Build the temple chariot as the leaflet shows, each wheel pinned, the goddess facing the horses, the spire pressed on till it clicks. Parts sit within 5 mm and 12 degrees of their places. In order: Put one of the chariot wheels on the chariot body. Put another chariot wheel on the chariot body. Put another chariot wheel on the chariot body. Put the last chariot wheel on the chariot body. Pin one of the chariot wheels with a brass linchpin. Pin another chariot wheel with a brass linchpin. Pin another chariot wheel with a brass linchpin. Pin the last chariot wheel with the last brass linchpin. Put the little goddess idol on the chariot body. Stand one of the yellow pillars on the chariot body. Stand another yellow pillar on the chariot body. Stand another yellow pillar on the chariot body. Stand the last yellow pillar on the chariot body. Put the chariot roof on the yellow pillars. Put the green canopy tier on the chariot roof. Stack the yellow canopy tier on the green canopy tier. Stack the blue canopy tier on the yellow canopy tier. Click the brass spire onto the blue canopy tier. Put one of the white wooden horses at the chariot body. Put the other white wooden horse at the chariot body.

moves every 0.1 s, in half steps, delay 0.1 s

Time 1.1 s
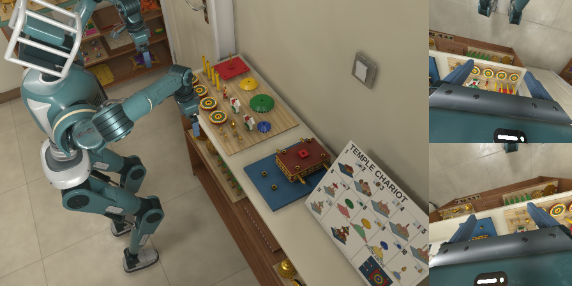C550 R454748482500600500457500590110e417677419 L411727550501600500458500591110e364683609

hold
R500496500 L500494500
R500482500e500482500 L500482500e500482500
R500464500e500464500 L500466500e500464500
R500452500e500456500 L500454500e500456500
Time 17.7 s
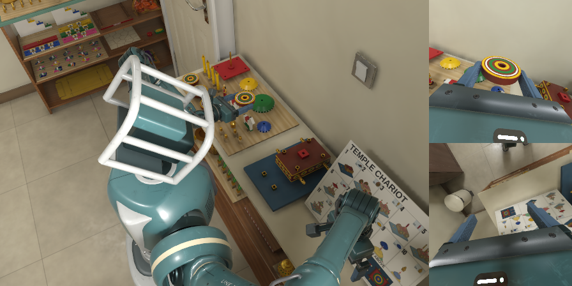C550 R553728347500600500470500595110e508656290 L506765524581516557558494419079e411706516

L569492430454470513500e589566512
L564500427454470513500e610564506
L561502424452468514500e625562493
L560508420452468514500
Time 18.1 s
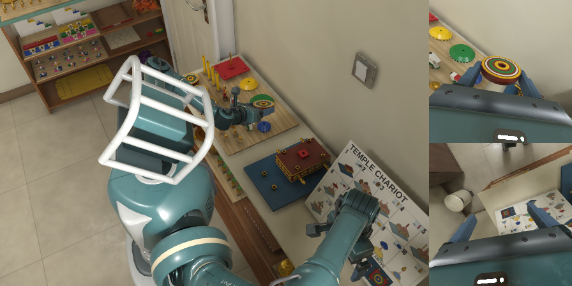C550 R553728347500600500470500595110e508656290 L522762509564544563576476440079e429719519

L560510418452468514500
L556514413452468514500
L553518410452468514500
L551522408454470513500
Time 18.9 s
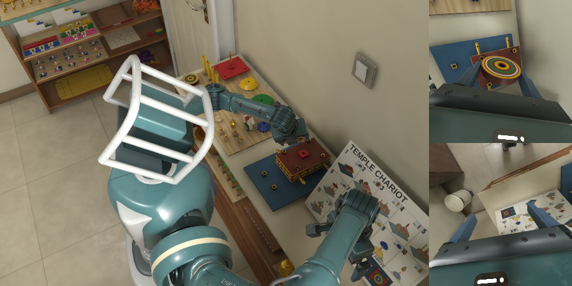C550 R553728347500600500470500595110e508656290 L546769470523591535596474504079e477737499

L534540409455470511500e542514450
L528544417457472510500e528528452
L521548427463474511500
L515550444471480508500
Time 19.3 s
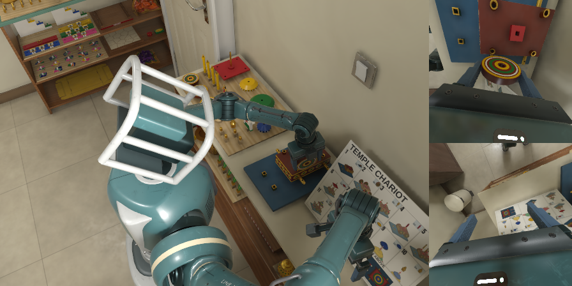C550 R553728347501600500470500595110e508656290 L553778450509599507594489532079e487739489

L511550459478486504500
L505548474488492501500
L501544483
L501532489498498501500
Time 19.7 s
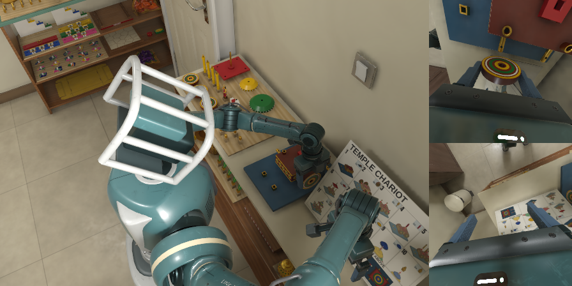C550 R553728347500600500470500595110e508656289 L555789441505599491590500544079e488746483

L501520496
L500510500
L500504500
hold
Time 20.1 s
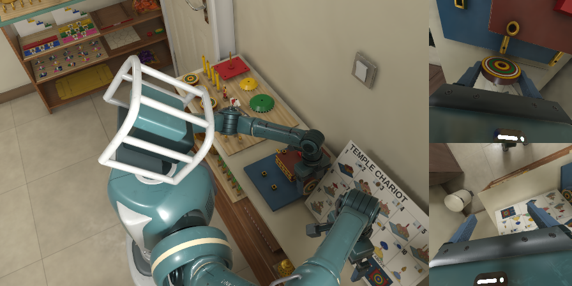C550 R553728347500600500470500595110e508656289 L556794439505599490589500545079e487748481

hold
hold
L497502503
L495506504502502499500
L495508506502502501500
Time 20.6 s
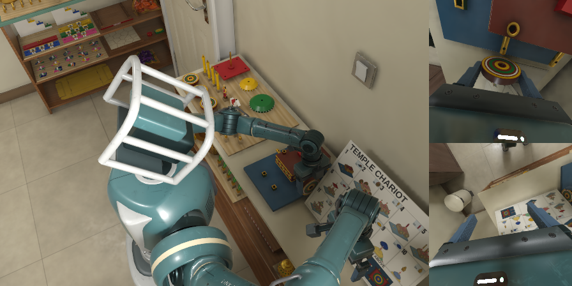C550 R553728347500600500470500595110e508656289 L555795439505599491590500544079e487748481

L495508506
L495508506
L493508504502502499500
L493508504
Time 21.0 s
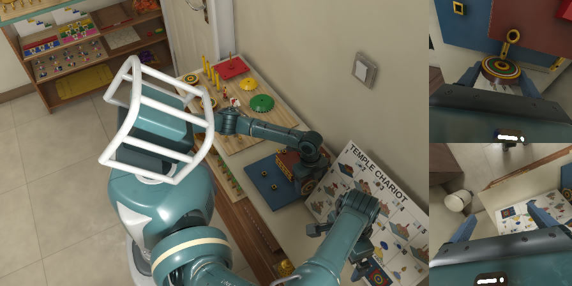C550 R553728347500600500470500595110e508656289 L554797441504600492590500544079e486748482

L495508506502502501500
L496504507
L496502509
L495500510
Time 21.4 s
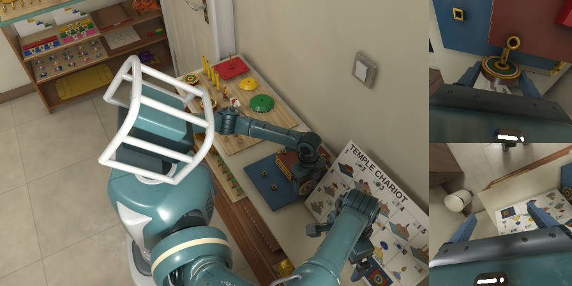C550 R553728347500600500470500595110e508656289 L553798442503600493591500542079e485749482

L496500509
L496500509
L496500509
L495498510
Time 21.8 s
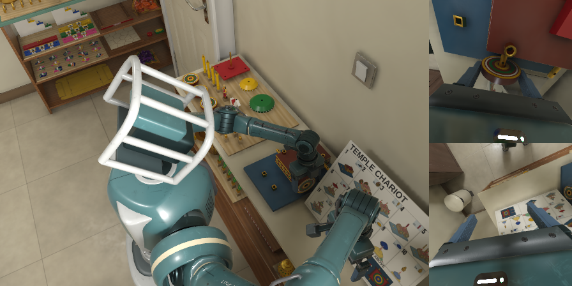C550 R553728347500600500470500595110e508656289 L552798444503600493591500542079e484749484

L495498510
L495498510
L496498509
L496498509
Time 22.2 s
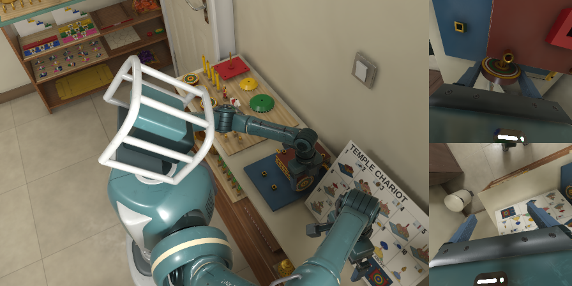C550 R553728347500600500470500595110e508656289 L551798446503600493591500542079e483749486

L495498510
L495498512
L495498512
L496498509
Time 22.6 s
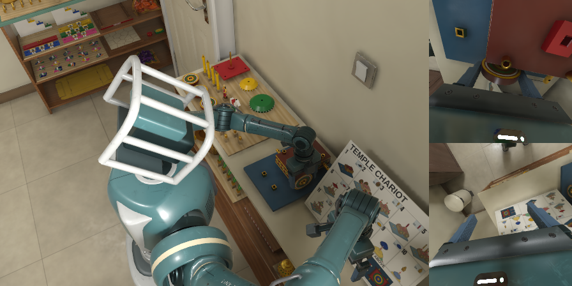C550 R553728347500600500470500595110e508656289 L550798448503600493591500542079e481749487

L496498509
L496498509
L496498509
hold
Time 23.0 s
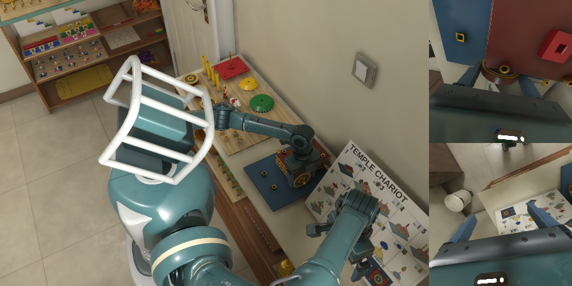C550 R553728347500600500470500595110e508656289 L549798450503600493591500542079e480749488

hold
hold
L500498500500500500511
hold
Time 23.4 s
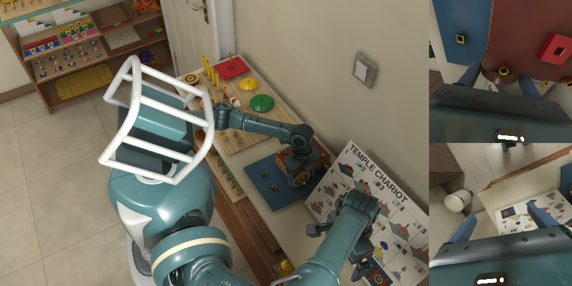C550 R553728347500600500470500595110e508656289 L549798450503600493591500542079e480749489

hold
hold
L499490498
L501470496
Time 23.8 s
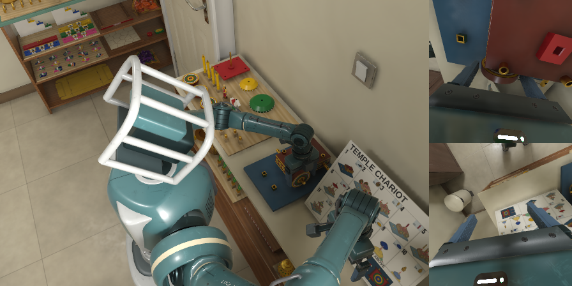C550 R553728347500600500470500595110e508656290 L549798450503600493591500542090e480749489

L503456495
L503458495
L499460511502502499500
L492460536506504498500
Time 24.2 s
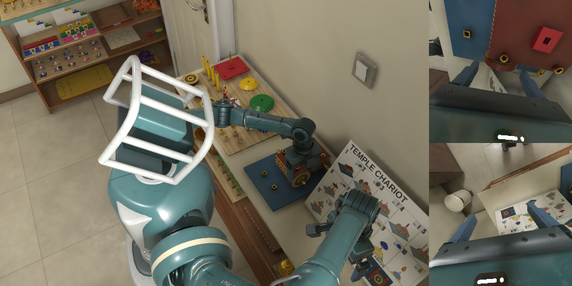C550 R553728347500600500470500595110e508656289 L549789450503600493591500542090e482746489

L481460566516508497500
L471462594528516496500
L462468613536520494500
L455476619538522493500
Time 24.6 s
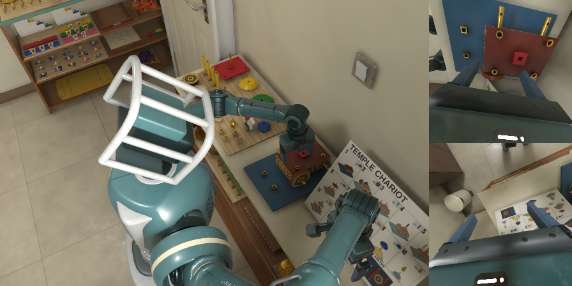C550 R553728347500600500470500595110e508656289 L544781466506600508594492534090e478741497

L452480616540524495500
L448482617540524495500
L443486612540522495500
L440490611540522493500
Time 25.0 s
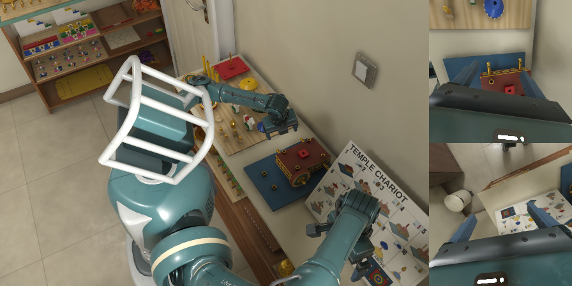C550 R553728347500600500470500595110e508656289 L534776491514593534597480513090e463734509

L437492608540522493500
L434494604540522495500
L433496600540522495500
L431498599540522493500
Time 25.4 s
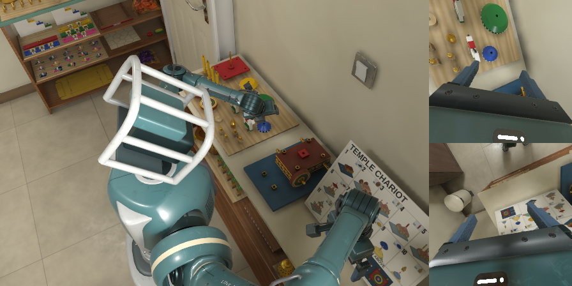C550 R553728347500600500470500595110e508656289 L520775515526578556596475489090e441726517

L426500596538522493500
L422502591538522493500
L420506590540522493500
L420512583540522493500
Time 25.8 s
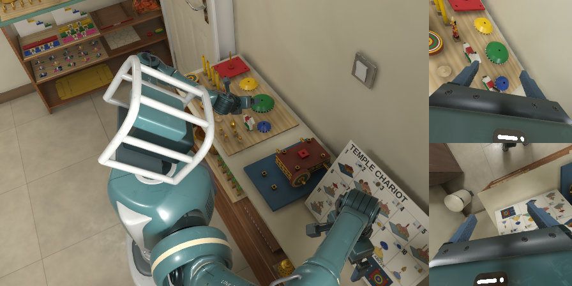C550 R553728347500600500470500595110e508656289 L503775535541558570591477466090e418712518

L418518582540522495500
L414522579540522495500
L413528573540522493500
L416534564540522493500
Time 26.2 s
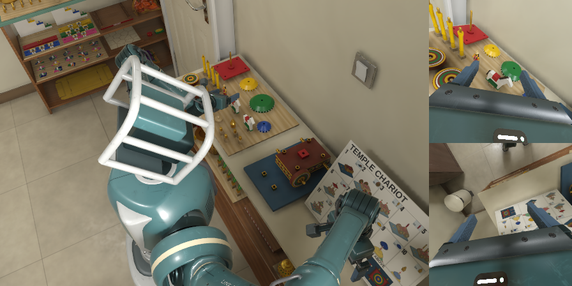C550 R553728347500600500470500595110e508656289 L484779553555534576583486446090e408701515

L422544554536520494500
L433554542532518495500
L450556529522512496500
L469550515512506497500
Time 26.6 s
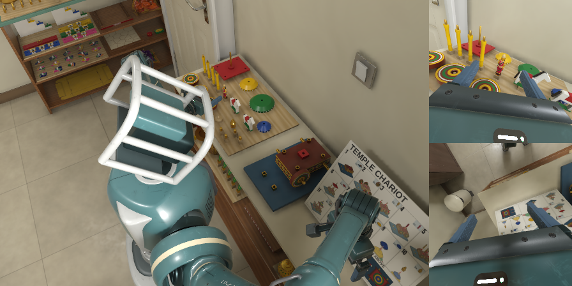C550 R553728347500600500470500595110e508656289 L468790563568513572573499432090e411708516

L483538507
L491526505
L495514504
hold
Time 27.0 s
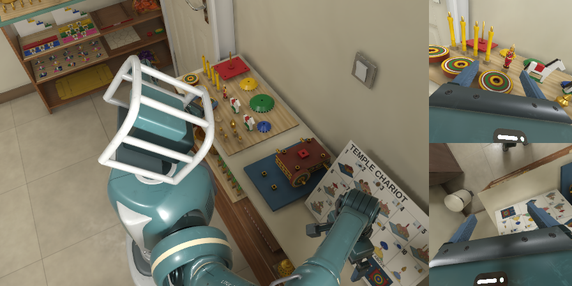C550 R553728347500600500470500595110e508656289 L465797565569510571572500430090e414717517

hold
hold
L498516501501500502500
L496534499503498503500
L495540497
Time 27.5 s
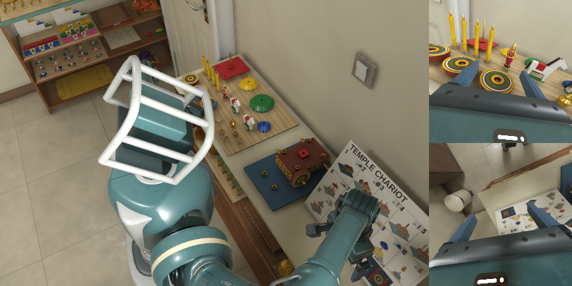C550 R553728347500600500470500595110e508656289 L465798565569510571572500430090e415719516

L498532499e516528497
L500522500
L502514501
hold
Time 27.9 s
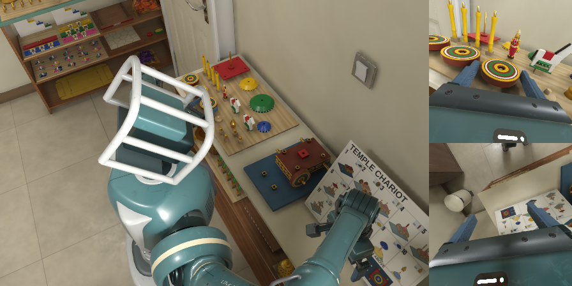C550 R553728347500600500470500595110e508656289 L464805564569510572572502431090e418725516

hold
L500500500
L500500500500500500481
hold
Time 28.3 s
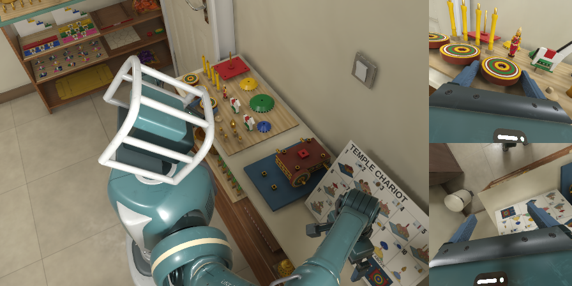C550 R553728347500600500470500595110e508656289 L464806564569510572572502431090e418726516

hold
hold
hold
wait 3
L502480499
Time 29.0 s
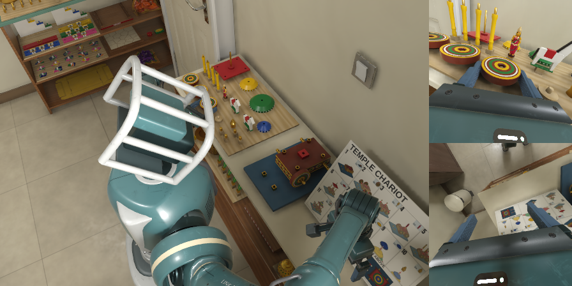C550 R553728347500600500470500595110e508656289 L464806564569510572572502431078e418726516

L503456497
L512436490496498501500
L524426481490496503500
L544420464478490504500
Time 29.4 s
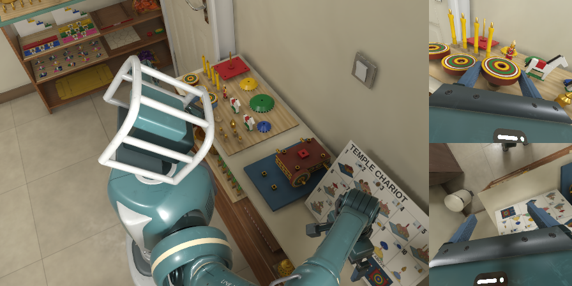C550 R553728347500600500470500595110e508656290 L466796563567512573574501432078e415718517

L560422447466486506500
L572428433460484505500
L579440427458482506500
L582452424460482505500
